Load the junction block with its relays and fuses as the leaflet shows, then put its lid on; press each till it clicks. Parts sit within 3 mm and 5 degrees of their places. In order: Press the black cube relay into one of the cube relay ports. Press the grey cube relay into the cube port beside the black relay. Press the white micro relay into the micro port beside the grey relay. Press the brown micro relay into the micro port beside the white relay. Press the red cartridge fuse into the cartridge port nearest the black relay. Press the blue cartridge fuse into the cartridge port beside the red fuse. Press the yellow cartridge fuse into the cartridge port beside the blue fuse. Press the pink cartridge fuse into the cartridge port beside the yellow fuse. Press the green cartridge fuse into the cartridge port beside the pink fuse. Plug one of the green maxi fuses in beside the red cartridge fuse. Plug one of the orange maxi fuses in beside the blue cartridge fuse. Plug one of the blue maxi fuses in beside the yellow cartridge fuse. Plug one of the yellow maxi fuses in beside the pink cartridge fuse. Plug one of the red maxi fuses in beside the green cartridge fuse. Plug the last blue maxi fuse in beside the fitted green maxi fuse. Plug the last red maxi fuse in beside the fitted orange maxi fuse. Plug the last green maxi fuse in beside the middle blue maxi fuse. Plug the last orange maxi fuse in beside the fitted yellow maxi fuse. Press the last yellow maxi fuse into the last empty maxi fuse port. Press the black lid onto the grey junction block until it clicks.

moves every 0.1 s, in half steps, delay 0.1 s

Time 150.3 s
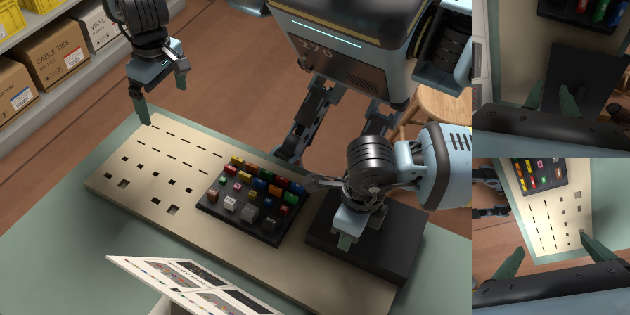C550 R454652418499600500447500415110e432608491 L545682358500600500552500585034e622624356

L565504563502494499500
L551504550
L528502528
L510502510
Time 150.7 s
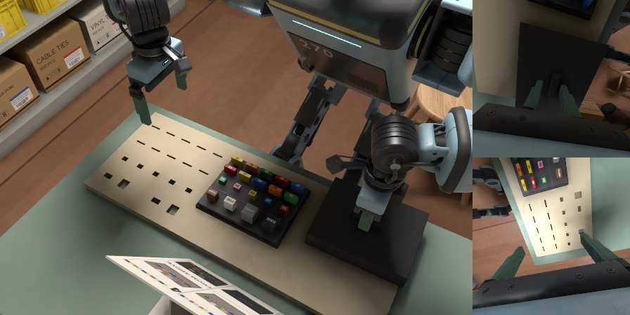C550 R454651419499600500447500415110e432608491 L555682368500600500550500587034e632626359

hold
hold
L504512498501498502500
L504522495501498502485
